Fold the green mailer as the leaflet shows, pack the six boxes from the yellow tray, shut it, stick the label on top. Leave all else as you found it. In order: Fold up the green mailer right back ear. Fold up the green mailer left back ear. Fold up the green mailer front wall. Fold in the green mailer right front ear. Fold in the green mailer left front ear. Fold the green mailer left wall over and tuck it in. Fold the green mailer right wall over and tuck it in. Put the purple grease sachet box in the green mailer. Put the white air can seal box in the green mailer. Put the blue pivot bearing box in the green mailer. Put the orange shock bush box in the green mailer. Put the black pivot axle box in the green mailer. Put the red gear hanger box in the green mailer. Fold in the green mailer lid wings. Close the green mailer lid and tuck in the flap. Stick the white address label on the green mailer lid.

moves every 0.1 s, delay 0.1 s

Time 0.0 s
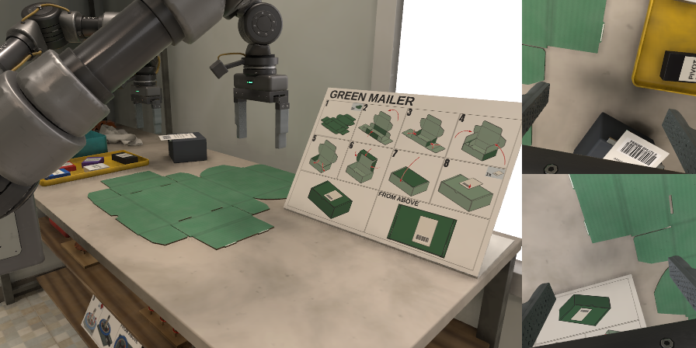C517 R496544449500600500436500577110e487473388 L412558553500600500436500577110e352484542

hold
B495500504
B483500513
B472499522
L495497498 B471499524
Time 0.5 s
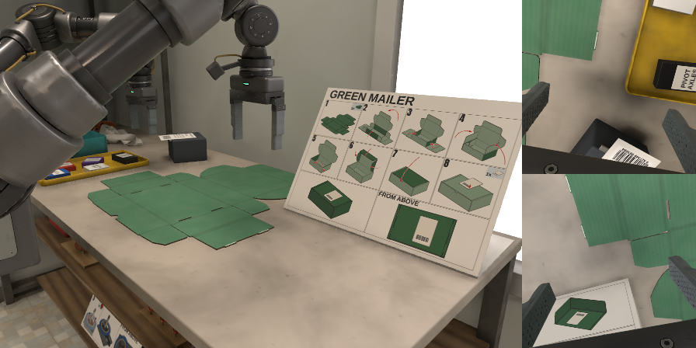C517 R491544450500600500433500574110e483473388 L403558551499600499433500575110e343484538

R496497499 B482500515
hold
hold
R505504501
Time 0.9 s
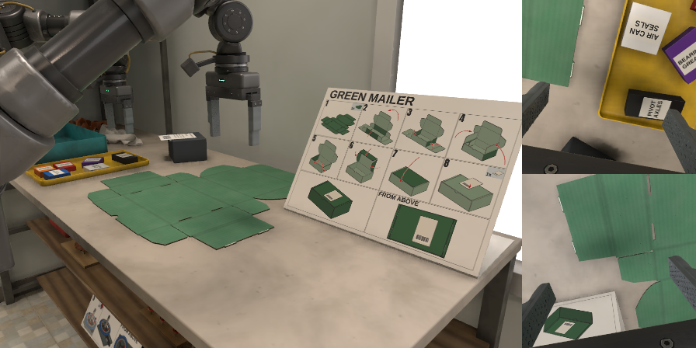C517 R485544450500600500431500572110e480473388 L395558549500600500431500573110e335484534

hold
L496498498
hold
hold
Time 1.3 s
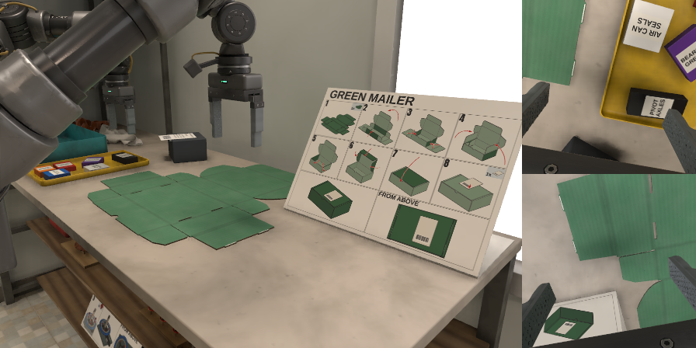C517 R484543450501600500431500572110e480473388 L394557548500600500431500573110e335484534

hold
hold
hold
hold
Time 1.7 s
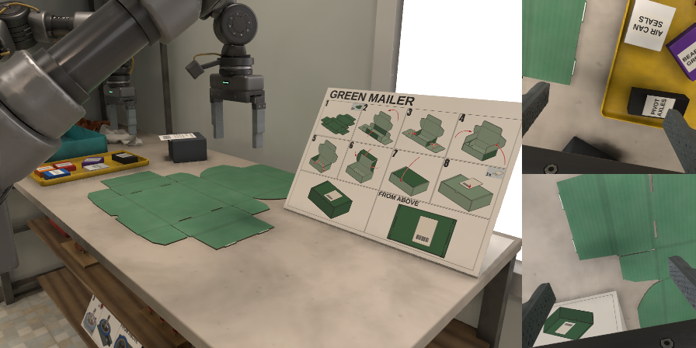C517 R485544450500600500431500572110e480473388 L394558548500600500431500573110e335484534

R501499500 L501499500
R501496500e500495500 L500495500e500495500
R500490500e500490500 L500490500e500490500
R499484500e501484500 L499484500e500484500
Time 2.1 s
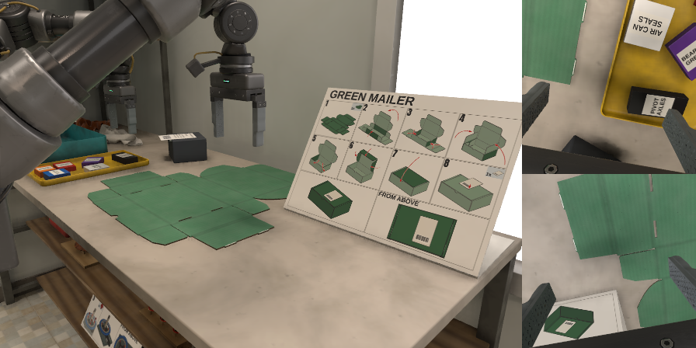C517 R485542450500600500431500572110e480471388 L395556549500600500431500573110e335482534

R499480500e501480500 L500480500e500480500
R500476500e500477500 L500476500e500477500
R500472499e498475500 L500472499e500475499
R500472499e498475500 L500473499e500475498
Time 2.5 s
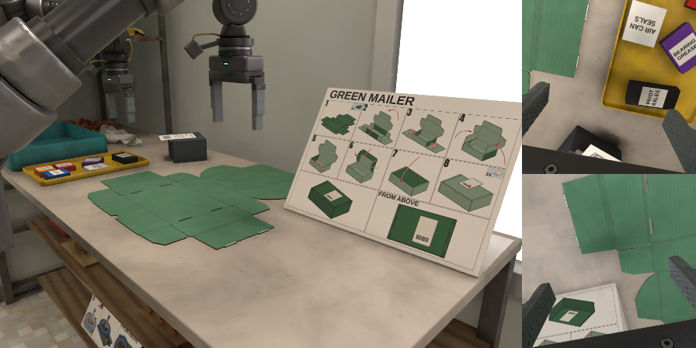C517 R485532450500600500431500573110e479463388 L395546549500600500431500573110e335473534

R499475500e499476500 L500475500e500476499
R499477500e499477500 L500476500e500477500
R500479500e500478500 L500478500e500478500
R500478500e500478500 L500478500e500478500
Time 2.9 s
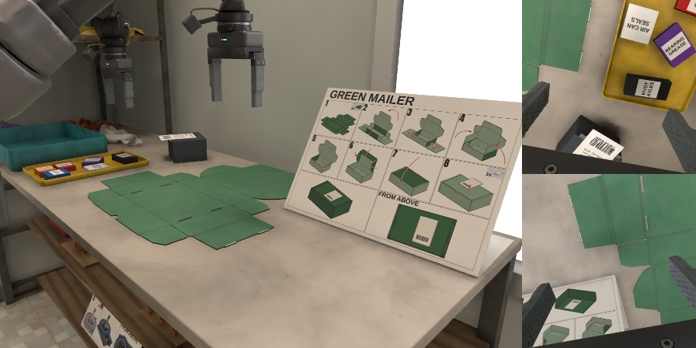C517 R485522450500600500431500572110e479453388 L395536548500600500431500573110e335464534

R500479500e500479500 L500479500e500479500
R500479500e500479500 L500479500e500479500
R500478500e500479500 L500478500e500479500
R500478500e500478500 L500478500e500478500
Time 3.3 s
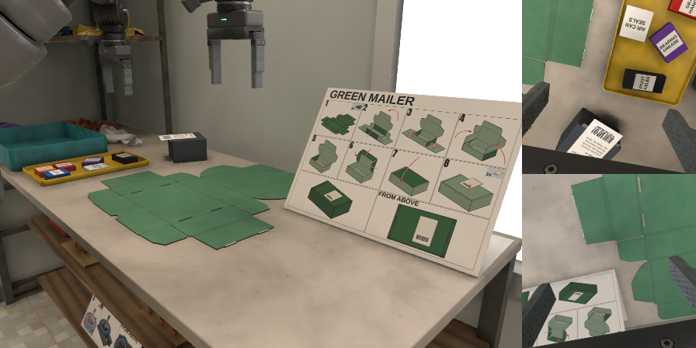C517 R485513450500600500431500572110e479444388 L395527549500600500431500573110e335455534

R500479500e501478500 L500479500e500478500
R500478500e500478500 L500478500e500478500
R500477500e500478500 L500477500e500478500
R500478500e500478500 L500478499e500479500
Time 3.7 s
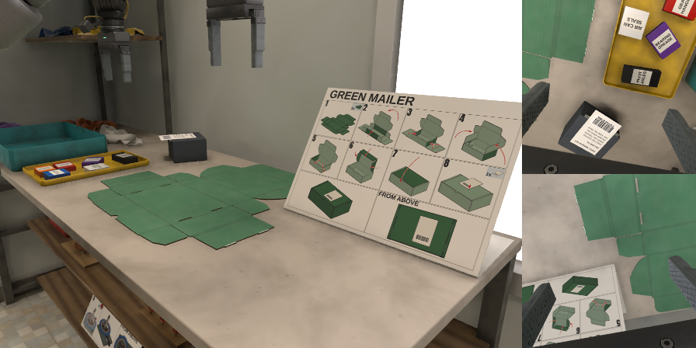C517 R485504450500600500431500572110e479435388 L395518549500600500431500573110e335446534

R500479500e501479500 L500479499e500479500
R500478499e500478500 L500478500e500478500
R500478499e500478500 L500478500e500478500
R500478500e500478500 L500478500e500478500
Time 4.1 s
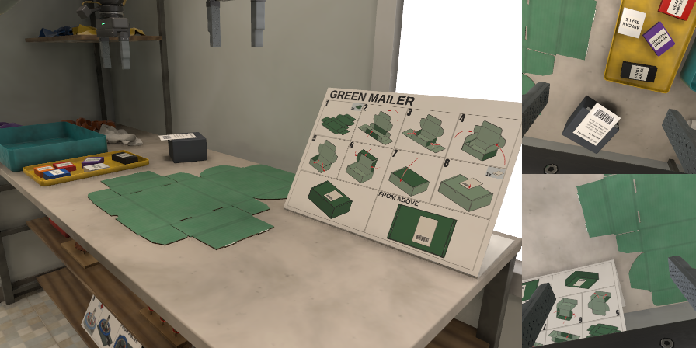C517 R485496450500600500431500572110e479427388 L395510549500600500431500573110e336437534

R499478500e500478500 L500478500e500478500
R499478500e500478500 L500478500e500478500
R500478500e500478500 L500478500e500478500
R500481500e502480500 L500481500e499480501
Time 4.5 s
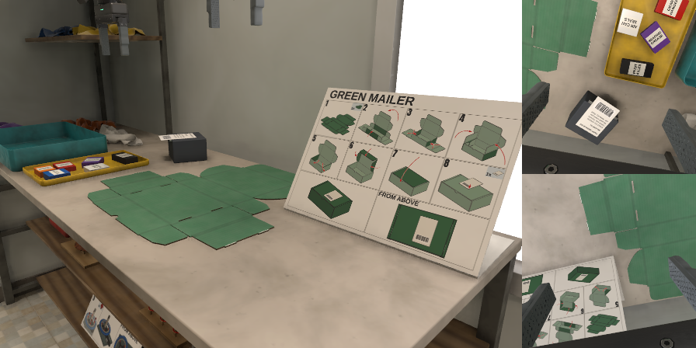C517 R485487450500600500431500572110e479418388 L395501549500600500431500573110e336429534

R500485500e503482500 L500485500e499482502
R500492500e502489500 L500492499e499489502
L499497500
hold
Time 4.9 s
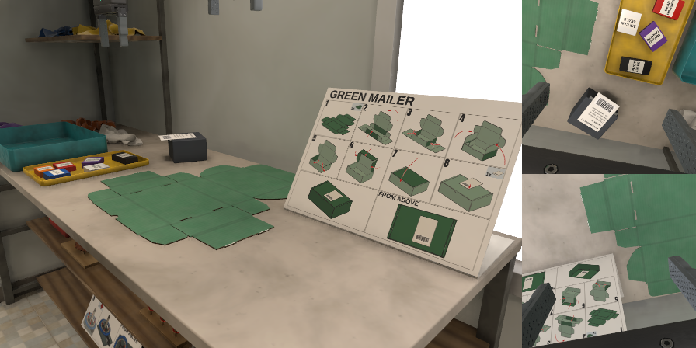C517 R485484450500600500431500572110e480413388 L395497548500600500431500573110e335424534

hold
R500498499
L500499499
hold
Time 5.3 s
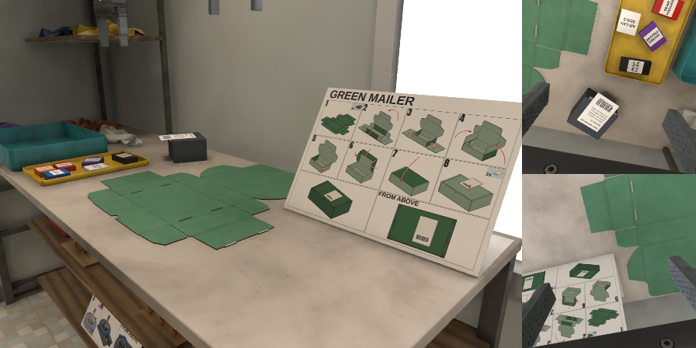C517 R485483450500600500431500572110e480413388 L394497549500600500431500573110e335424534

hold
L502501500500503500500
L504503500501507500500
L506506501501511500500
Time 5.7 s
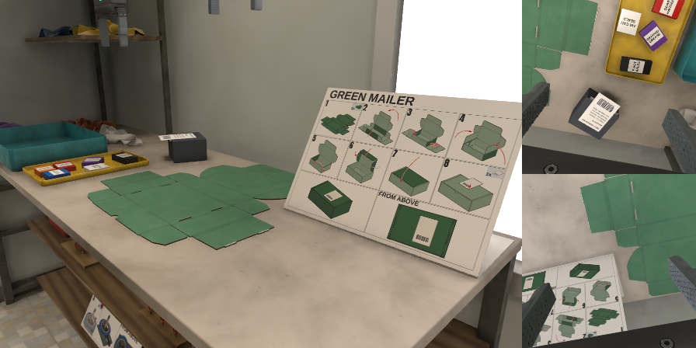C517 R485483450500600500431500572110e480413388 L396498549500600500436500577110e336424534

L508508501501515500500
L511510501502519500500
L514513500502524500500
L515515500502528500500
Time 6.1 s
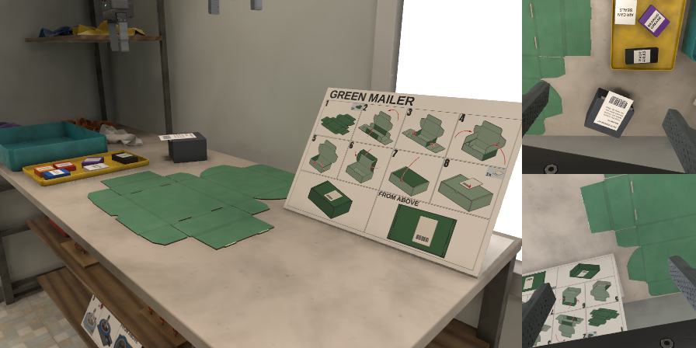C517 R485483450500600500431500572110e480413388 L399502549500600502456498590110e340425534

R500500500 L517518500503532500500e514510502
L520519499504535500500e516512502
L522522498503538501500e518513502
L523524497503540501500e519513501
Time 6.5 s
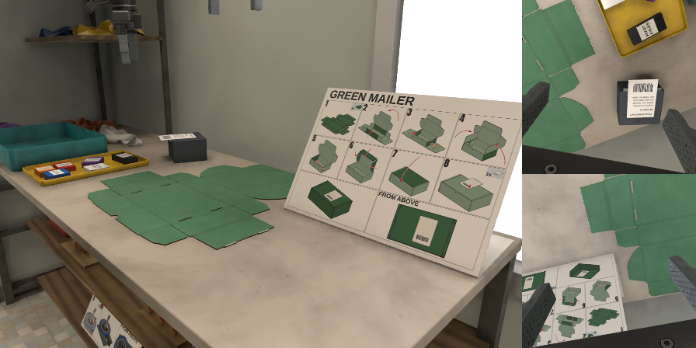C517 R485483450500600500431500572110e480413388 L408511548502600506510494599110e347430535

L524525495504542501500e519514501
L524527494504544501500e519515500
L525527493504545501500e519515499
L525528491504546501500e519517499
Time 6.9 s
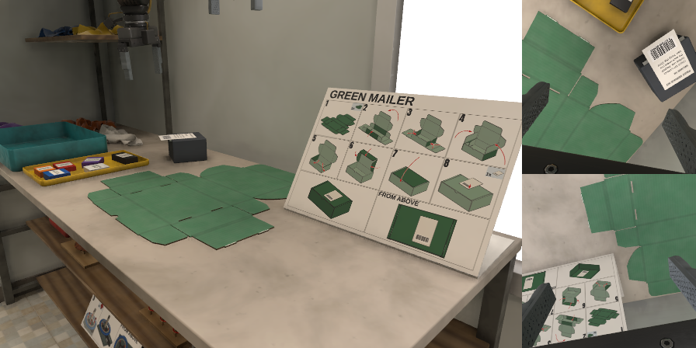C517 R485483450500600500431500572110e480413388 L417521546504600509560490580110e355436535

L525528490505546501500e519517499
L525529488505546501500e519517498
L524529487505545501500e518518498
L523528486505543501500e516519498
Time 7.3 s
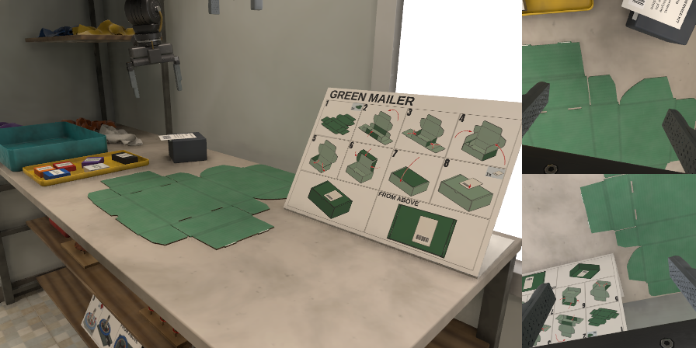C517 R485483450500600500431500572110e480413388 L427533542509599511595488528110e363443534

L522527486506542501500e517519497
L521525485506539501500e516517496
L519524485505537501500e515517496
L517522485505534500500e512516497
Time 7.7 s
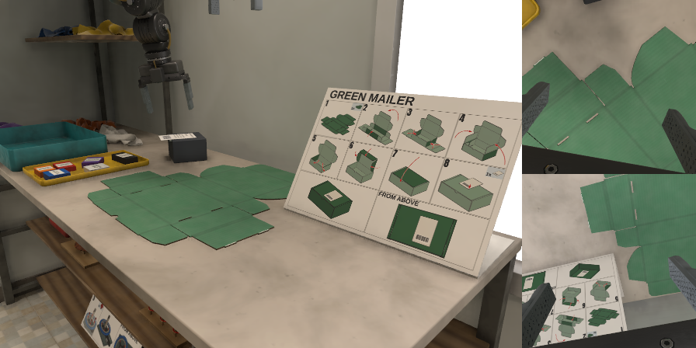C517 R485483450500600500431500572110e480413388 L436544535514598512594490466110e370450532

L515520485505531500500e510514497
L513517486504527500500e509512497
L511515488504523500500e508511497
L509512490503518500500e506510498
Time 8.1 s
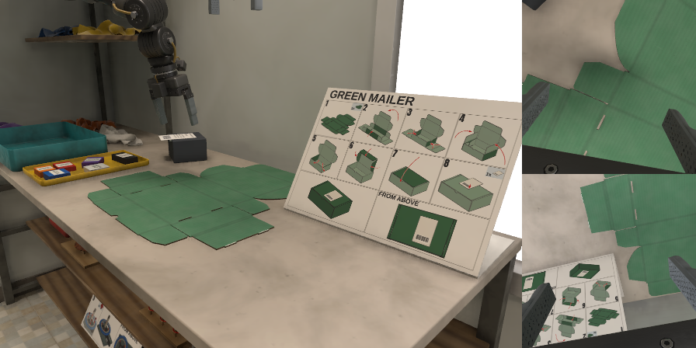C517 R485483450500600500431500572110e480413388 L441551530518598511577493437110e374455531

L507509492502515500500
L505506494502511500500
L502504497501506500500
L501502498
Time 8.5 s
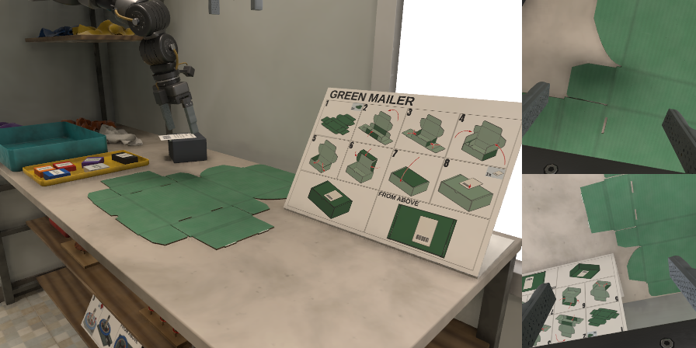C517 R485483450500600500431500572110e480413388 L443554527520597511566495425110e376457530

hold
hold
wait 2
R500501500500498500500
R501503502500495500500
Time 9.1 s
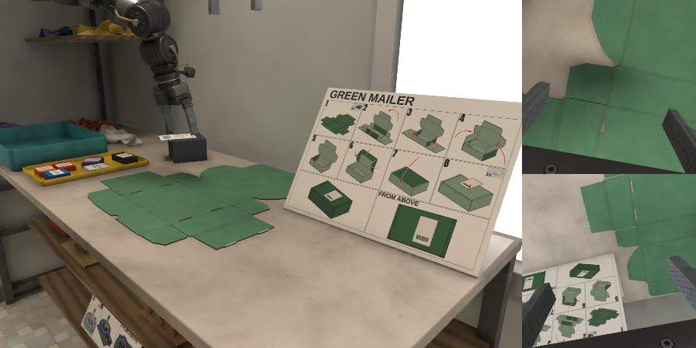C517 R485484450500600500430500571110e480413388 L443554527520597511566495425110e376458530

R503507503500491499500
R504510505500487499500
R504513506501483499500
R505515507501479499500
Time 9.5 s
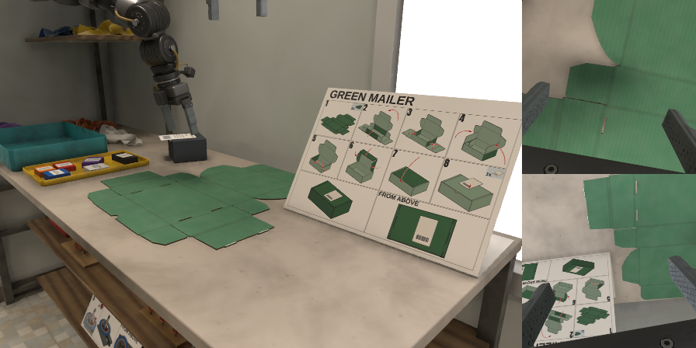C517 R487488452501600501417501556110e481414390 L443554527520597511566495425110e376457530

R506518507501475498500e507512506
R507521508500472498500e507515508
R507524510500469498500e507515508
R507526511500467497500e506515509
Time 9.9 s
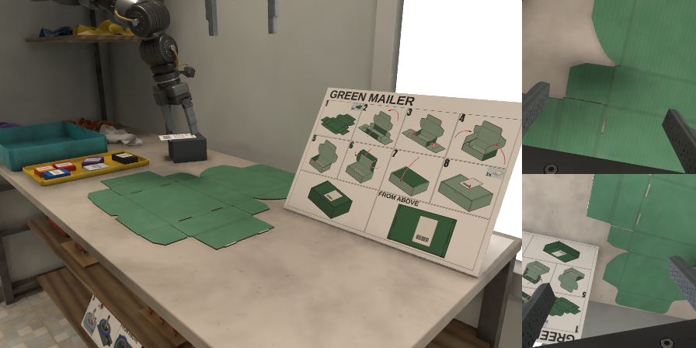C517 R489497456504600502402503519110e483420393 L443554527520597511566495425110e376458530

R506528512501464497500e507516508
R506529511501462497500e508518508
R506531511500460496500e508519508
R506533511500459496500e507520509
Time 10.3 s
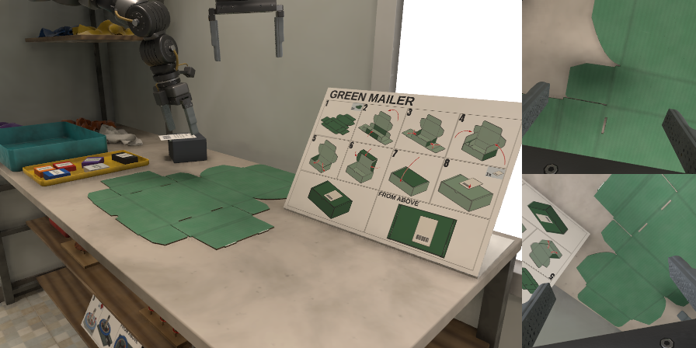C517 R492507460506600504404507472110e486427396 L443554527520597511566495425110e376457530

R505533511500458496500e507521508
R504534512500457495500e507522508
R503534511500457495500e506522508
R502534510499458494500e505522508
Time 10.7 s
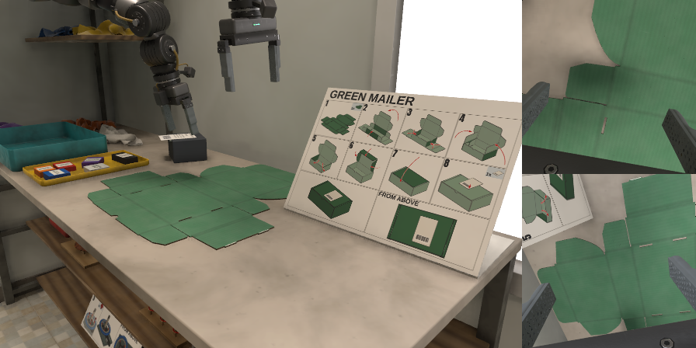C517 R494523465509599508443512419110e489435400 L443554527520597511566495425110e376457530

R501533509499458494500e505522507
R500532509499460494500e505521506
R499532508499461494500e505521505
R498530507499463494500e504519504
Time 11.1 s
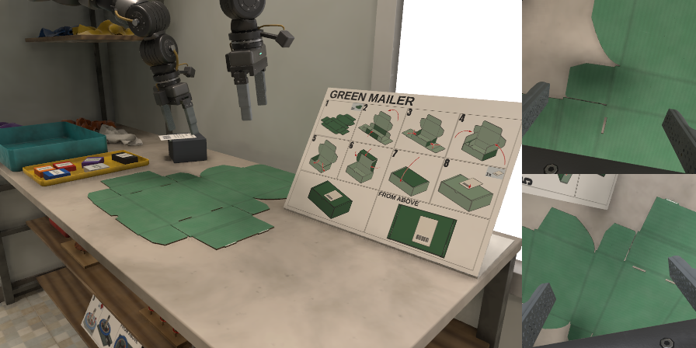C517 R494536468512599512496513401110e490444403 L443554527520597511566495425110e376457530

R498528506499465495500e503519505
R498525505499468495500e503517503
R498524505500471495500e503516502
R497521504500474495500e502515503
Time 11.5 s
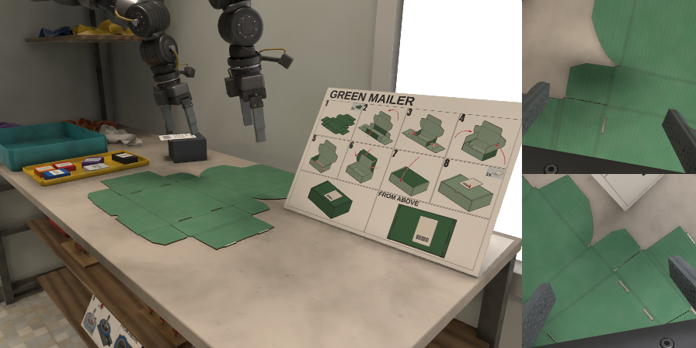C517 R493545470512598516535510407110e491451404 L443554527520597511566495425110e376458530

R497518503499478495500e502514502
R497515503499481496500e501511502
R498513502500485497500e501511502
R499510501500488497500
